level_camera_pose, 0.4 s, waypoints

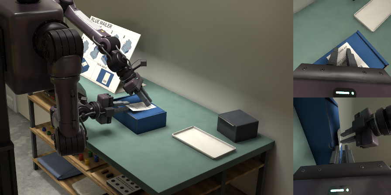R -63 814 1777, 83 11 55, 9 -99 6, 14. L 27 818 1835, 62 78 -9, -15 0 -99, 22. Base. Camera 901, 1 40 92, 100 -3 0
R484703694583511555509401506014 L507704709562578491485500401022 B500500500

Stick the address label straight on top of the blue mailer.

R474698679578516561512401510046 L506706709561579491485500401022 B499500500
